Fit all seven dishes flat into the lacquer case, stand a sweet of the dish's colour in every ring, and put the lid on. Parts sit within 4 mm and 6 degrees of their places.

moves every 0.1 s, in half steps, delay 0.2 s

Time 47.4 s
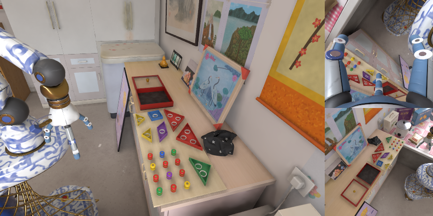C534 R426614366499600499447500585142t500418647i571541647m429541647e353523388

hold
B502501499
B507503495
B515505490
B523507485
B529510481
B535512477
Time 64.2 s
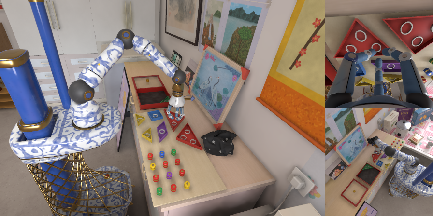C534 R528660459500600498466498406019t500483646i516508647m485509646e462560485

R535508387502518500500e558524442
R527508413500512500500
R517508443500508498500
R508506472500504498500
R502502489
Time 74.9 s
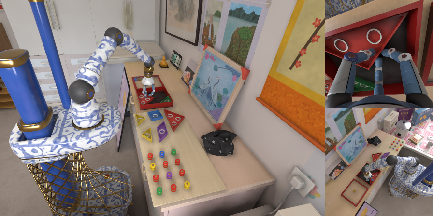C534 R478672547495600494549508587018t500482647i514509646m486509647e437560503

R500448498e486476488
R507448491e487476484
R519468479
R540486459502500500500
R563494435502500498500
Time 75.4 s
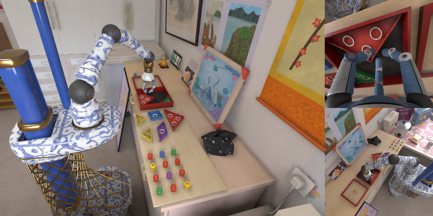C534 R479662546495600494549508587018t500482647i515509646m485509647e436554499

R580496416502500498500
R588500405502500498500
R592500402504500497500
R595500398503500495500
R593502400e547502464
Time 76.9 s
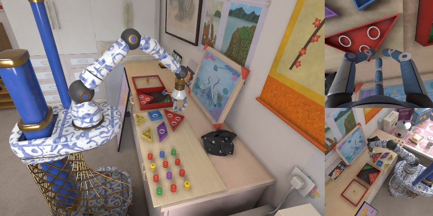C534 R530663491500600500549500587018t500482647i515509646m485509647e465555476

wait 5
R498502498
R498506498502500498500
R497516496
R497524496
R500528498
R500526500
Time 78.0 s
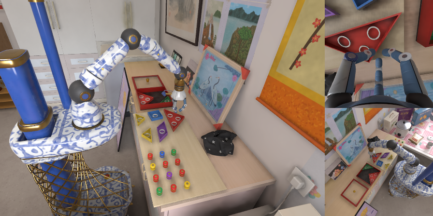C534 R530666491501600500549499587018t500482647i515509646m485509647e465556476

R500518500
R500510500
R500504500
hold
hold
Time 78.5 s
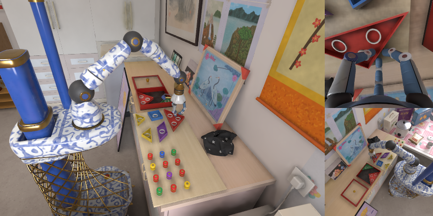C534 R530671491501600500549499587018t500482647i515509646m485509647e467558476

Rt500503500i498499500m502499500
Rt500505500i496498500m504497500
Rt500505500
Rt500505500i496497500m505497500
Rt500505500i496497500m505498500
Rt500505500i496497500m505498500
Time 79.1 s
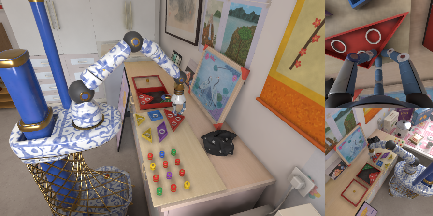C534 R530671491501600500549499587009t500488647i511507646m489506647e467558476

Rt500499500i496497500m505497500
Rt500502499i498499499m502498499
Rt500511494i489493493m511492492
Rt500520489i481488485m520488484
R500498500t500524485i475485479m525484478
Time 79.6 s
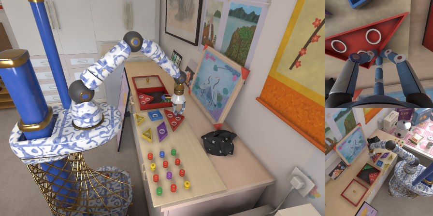C534 R530671491501600500549499587002t500489647i507505646m494504647e467558476

R500490500m524484480
R500478500i477485481m523484480
R498454500i476485480
R498434502500502500500m524485479
R492436513500510500500
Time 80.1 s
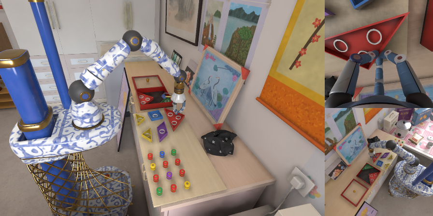C534 R530666491501600501549499587000t500491646i506504645m495504646e465555476

R486450529500522502500
R474474551498538502500
R462490569498552502500e467504546
R454500582501560504500e462510555
R451500589501566504500e462514553
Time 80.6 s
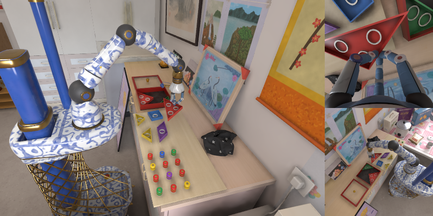C534 R524655501500600500571500571000t500491646i506504645m495505646e457551480

R450500591500568502500e462514551
R450500591500568502500e460518551
R452500591500568502500e461520549
R452500591501570504500
R451504589501568504500
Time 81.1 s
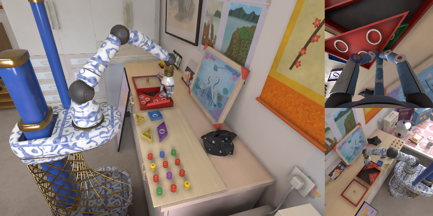C534 R511656526499600500599501516000t500491646i506504645m495505645e446555494

R451508589498566502500
R456510580498562502500
R462510569500554502500
R475508547502536502500
R484506527502520502500
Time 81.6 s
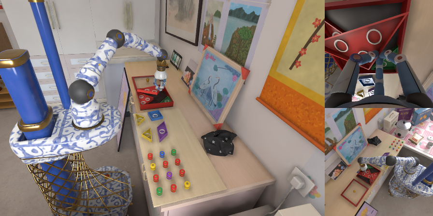C534 R499658548497600500591502459000t500491646i506504645m495505645e439564505

R494504511500510500500
R500500502500502500500
hold
hold
hold
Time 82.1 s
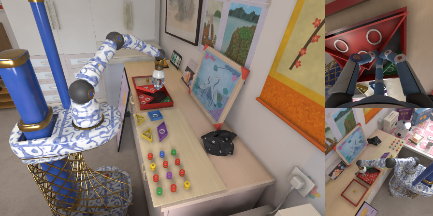C534 R497659551497600501587503451000t500491646i506504645m495505645e438566507

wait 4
R500500500502502502500
R500502500503502504500
R500508500503502506500
R500516500505502505500
R500526500
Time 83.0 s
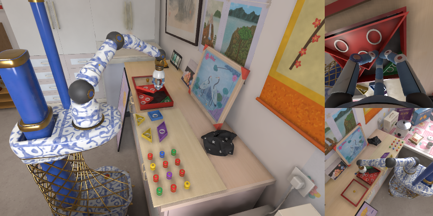C534 R497659551496600502587505450000t500491646i506504645m495505645e439566506

R498530500
R498530502
R500532502
R500530500
R498526500e498518511
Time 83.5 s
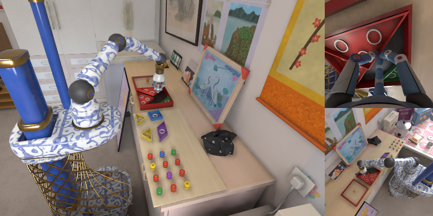C534 R497667552494600504586507450000t500491646i506504645m495505645e441570508

R498516500e495512509
R498508500e499506504
Re500500500
hold
hold
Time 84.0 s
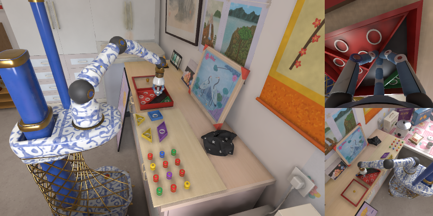C534 R497672552494600504586507450000t500491646i506504645m495505645e440572509

hold
Rt500511494i487492491m513491491
Rt500499500i499500500m501500500
Ri501500500m499500500
Rt500499500i501501500m499501500
R500502500t500499499i501501499m499501499
Rt500498499i502501499m498501499
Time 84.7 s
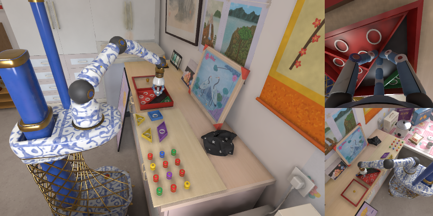C534 R497672552494600504586507450003t500489647i507506646m494506646e440572509

Rt500493500i505502500m493503500
Ri506502501m493502501
Rt500496500m494502501
Rt500499500i503501501
R500494500m498500500
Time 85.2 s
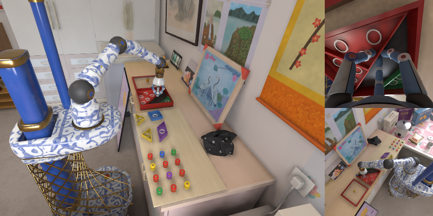C534 R497672552494600504586507450016t500482646i513508646m487508646e441572509

R500486500
R500470498
R500448498i501500500
R499444492
R495458481498500500500
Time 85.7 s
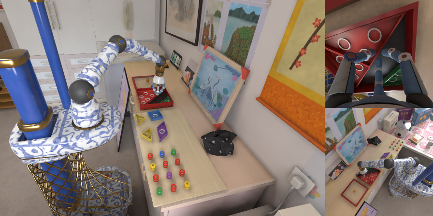C534 R497666552494600504586507450018t500482646i514508646m485508646e440569508

R489476457498500498500
R482490428
R474496399498500498500
R471498381
R470498373495500497500
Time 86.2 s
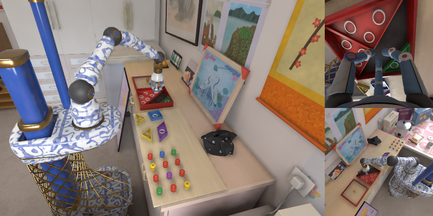C534 R493660537495600504586506450018t500482646i515508646m485508646e434556501

R470498373
R467500372496500499500e482450448
R467500370496500499500e484456448
R468502374495500497500
R467506372
